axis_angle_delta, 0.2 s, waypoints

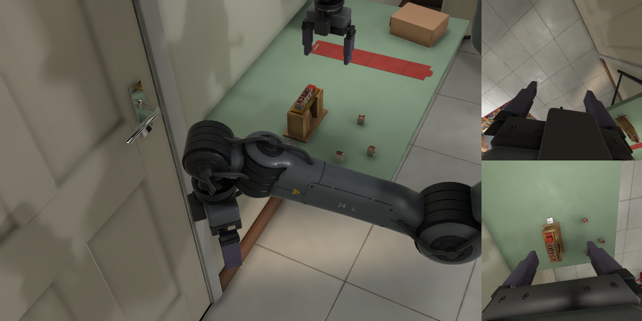R 185 -498 1013, 0 1 -100, -71 71 0, 94. L 563 -14 1054, 0 0 -100, 0 -100 0, 94. Base. Camera 616 544 1806, -12 -69 -72, -96 26 -9

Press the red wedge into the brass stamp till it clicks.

done
